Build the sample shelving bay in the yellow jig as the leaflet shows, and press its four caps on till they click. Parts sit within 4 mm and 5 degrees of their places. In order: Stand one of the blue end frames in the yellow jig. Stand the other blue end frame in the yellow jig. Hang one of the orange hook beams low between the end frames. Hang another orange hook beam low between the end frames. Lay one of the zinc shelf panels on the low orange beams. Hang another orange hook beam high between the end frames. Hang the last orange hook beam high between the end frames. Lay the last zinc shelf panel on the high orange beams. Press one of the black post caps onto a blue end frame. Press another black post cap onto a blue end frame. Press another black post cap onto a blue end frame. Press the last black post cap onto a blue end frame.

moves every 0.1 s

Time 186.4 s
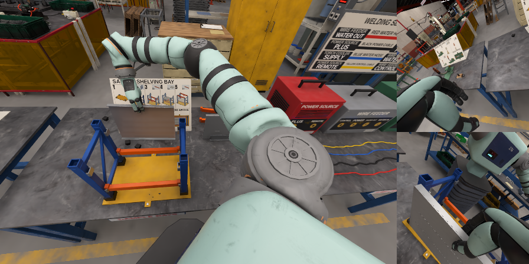C548 R456591361511598513518511402000t512531604i517544605m503542605e509536348 L360569221508599509573500431034t513484604i518438605m503437605e398579158 E451545

R502512491
R502506494t501512495m500496498
R502502497500500500500
hold
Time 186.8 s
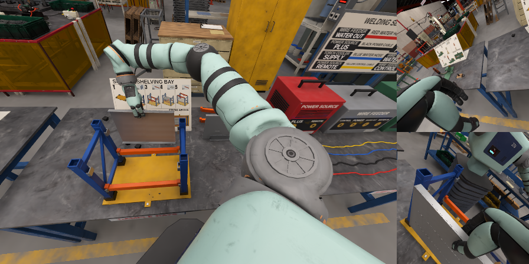C548 R456594359511599514518512402000t512531604i517544605m503542605e510538349 L360569221508599509573500431034t513484604i518438605m503437605e398579158 E451545

hold
hold
hold
hold
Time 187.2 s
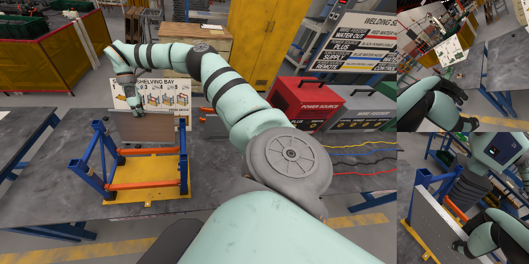C548 R456594359511599513518511402000t512531604i517544605m503542605e510538349 L360569221508599509573500431034t513484604i518438605m503437605e398579158 E451545

R502497499
R503497499
hold
hold
hold
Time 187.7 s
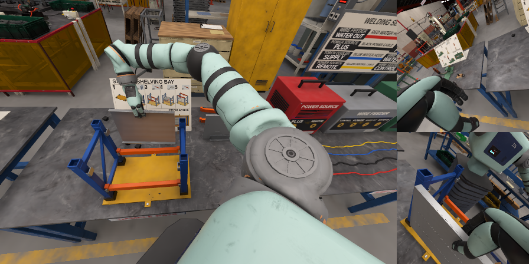C548 R456594359511599514518511402000t512531604i517544605m503542605e511538349 L360569221508599509573500431034t513484604i518438605m503437605e398579158 E451545

R502498497499499500500
R502500496498499500500
R503502494496498499500
R504503492495497499500t500512496
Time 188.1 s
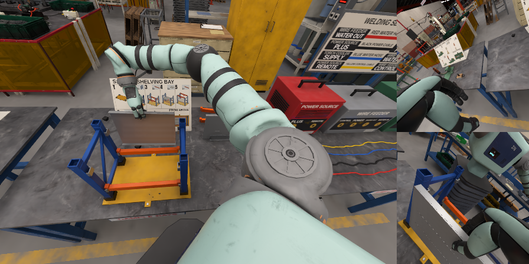C548 R457595358511599510520508402000t512531604i517544605m503542605e510539349 L360569221508599509573500431034t513484604i518438605m503437605e398579158 E451545

R504502490496498499500
R504501488497499499500
R504499485
R504498481501500501500
